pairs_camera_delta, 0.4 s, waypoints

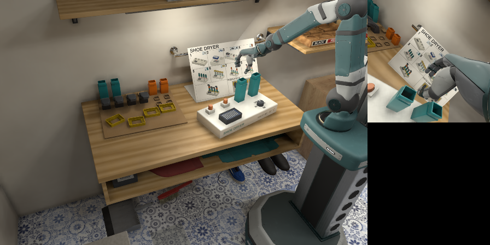R 297 -277 1518, -16 72 67, -51 -64 57, 48, tips 15 15 124, 24 78 125, 7 78 125. Base. Camera 1751, 1 -78 -62

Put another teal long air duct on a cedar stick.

position x=-12 y=-50 z=+128 rotation rx=-0.2 ry=+4.9 rz=+14.4 grip=+1 thumb thumb_x=+0 thumb_y=+0 thumb_z=+0 index index_x=+0 index_y=+0 index_z=+0 middle middle_x=+0 middle_y=+0 middle_z=+0 | base forward=+0 left=+0 turn_left=+0.0
